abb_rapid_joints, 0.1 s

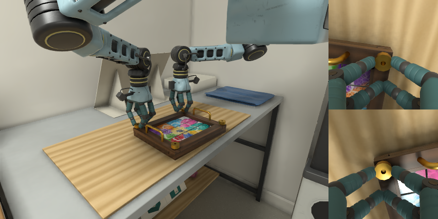R joints 41 34 -68 101 -130 89 77, 412 -116 56, 0 0 -100, -95 30 0, 17, tips 18 -16 131, 19 17 131, -19 5 127, -19 -6 127. L joints 66 30 -96 95 -113 74 73, 426 87 56, 0 0 -100, 100 6 0, 17, tips 19 16 131, 19 -17 131, -19 -5 127, -19 5 127. Torso joints 788. Base. Camera -76 490 332, 65 -68 -34, -72 -69 -1
T_ROB_R: MoveAbsJ [41.2,33.8,-68.0,101.1,-129.9,89.1,77.2], vmax, fine, tool0;
T_ROB_R: g_MoveTo 16.9;
T_ROB_R: Set_thumb [17.8,-16.1,130.8];
T_ROB_R: Set_index [18.6,17.0,131.1];
T_ROB_R: Set_middle [-18.6,5.4,126.8];
T_ROB_R: Set_ring [-18.6,-5.5,127.0];
T_ROB_L: MoveAbsJ [65.9,30.3,-96.4,95.5,-113.3,74.0,73.0], vmax, fine, tool0;
T_ROB_L: g_MoveTo 17.1;
T_ROB_L: Set_thumb [19.1,16.2,130.5];
T_ROB_L: Set_index [18.6,-17.1,130.5];
T_ROB_L: Set_middle [-18.6,-5.4,126.7];
T_ROB_L: Set_ring [-18.6,5.3,126.9];
Set_torso [787.8];
Set_base [0.0,0.0,0.0];

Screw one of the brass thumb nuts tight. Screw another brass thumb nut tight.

T_ROB_R: MoveAbsJ [40.6,33.6,-67.0,101.0,-130.3,89.6,82.0], vmax, fine, tool0;
T_ROB_R: g_MoveTo 2.2;
T_ROB_R: Set_thumb [18.8,0.9,123.8];
T_ROB_R: Set_index [16.6,-8.0,119.1];
T_ROB_R: Set_middle [-18.6,-6.6,120.8];
T_ROB_R: Set_ring [-18.6,7.5,120.0];
T_ROB_L: MoveAbsJ [66.0,30.3,-96.5,95.7,-113.3,74.0,72.8], vmax, fine, tool0;
T_ROB_L: g_MoveTo 1.8;
T_ROB_L: Set_thumb [18.5,-3.4,122.2];
T_ROB_L: Set_index [21.6,10.8,115.5];
T_ROB_L: Set_middle [-18.6,9.6,117.7];
T_ROB_L: Set_ring [-18.6,-9.8,117.9];
Set_base [-0.1,-0.1,0.0];
